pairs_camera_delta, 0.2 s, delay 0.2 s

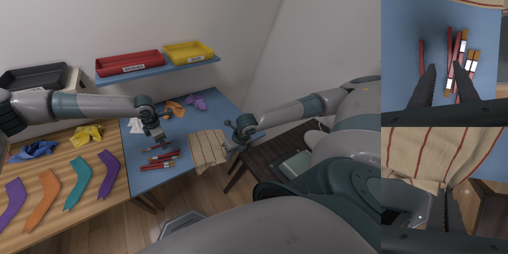R 206 163 688, -6 67 74, 90 -28 32, 3. L -142 88 656, 9 62 78, 52 64 -57, 33. Base. Head -23 49. Camera 652, 0 -65 -76

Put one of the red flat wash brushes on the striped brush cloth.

R: position x=+0 y=+0 z=+0 grip=-3 | L: position x=-17 y=-8 z=+4 rotation rx=+0.6 ry=+5.7 rz=+6.6 | base forward=+0 left=+0 turn_left=+0.0
